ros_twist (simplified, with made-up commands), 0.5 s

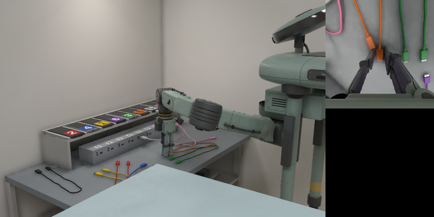R 641 176 20, 0 0 -100, -95 32 0, 25. Base. Camera -376 1259 570, 67 -70 -23, -73 -69 -2

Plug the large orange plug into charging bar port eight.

twist: {linear: {x: -0.006, y: -0.016, z: 0.001}, angular: {x: 0.00, y: 0.00, z: 0.00}}
gripper: {position: 0.025}
cmd_vel: {linear: {x: 0.000, y: 0.000}, angular: {z: 0.000}}
